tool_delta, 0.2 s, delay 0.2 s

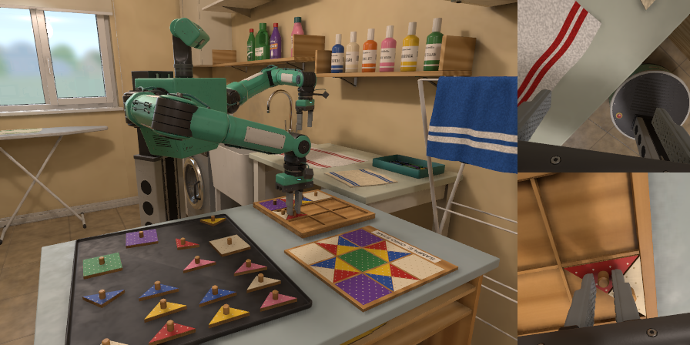R 107 403 1023, -1 100 0, -87 -1 -49, 18. L 213 218 1612, 0 100 0, -50 0 -87, 110. Base. Camera 439, 0 26 96, 100 1 0

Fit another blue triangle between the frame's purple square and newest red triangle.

R500500491500500500502 L500500500500500500500 B500500500
